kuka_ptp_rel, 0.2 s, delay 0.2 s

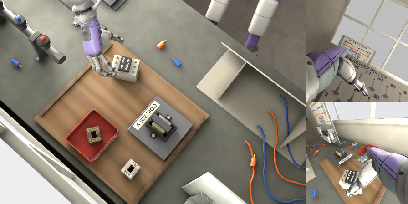R joints 35 52 3 82 94 -69 -6, 494 -353 118, -8 64 -77, 99 12 0, 96, tips 15 -11 123, 21 104 125, 4 105 125, -13 106 121. L joints 12 18 49 123 100 -71 10, 381 303 271, 37 -88 -30, -89 -25 -37, 96, tips 15 12 123, 21 -106 124, 4 -106 125, -13 -107 122. Torso joints 451. Base. Camera 913 -144 1125, -30 -5 -95, -33 94 5

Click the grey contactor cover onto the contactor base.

R: PTP_REL {A1 -0.56, A2 -1.69, A3 -0.84, A4 -0.78, A5 -0.92, A6 1.46, A7 -1.37}
R: GRIP(76.5)
R: SET_thumb({thumb_x 0.2, thumb_y 3.2, thumb_z -0.2})
R: SET_index({index_x -0.1, index_y 0.3, index_z 0.1})
R: SET_middle({middle_x 0.0, middle_y -0.7, middle_z 0.0})
R: SET_ring({ring_x 0.0, ring_y -0.7, ring_z 0.0})
